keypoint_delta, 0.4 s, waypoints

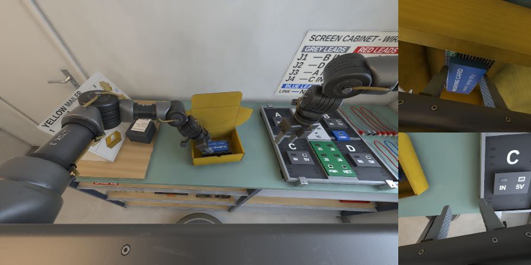R 355 455 315, 0 100 0, 99 0 12, 50. L 57 598 377, 50 86 7, -11 -2 99, 57. Base. Head 0 52. Camera 646, 0 79 62, 100 0 0

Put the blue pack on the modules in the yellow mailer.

R500500500 L499501500499500514502501486 B500500500
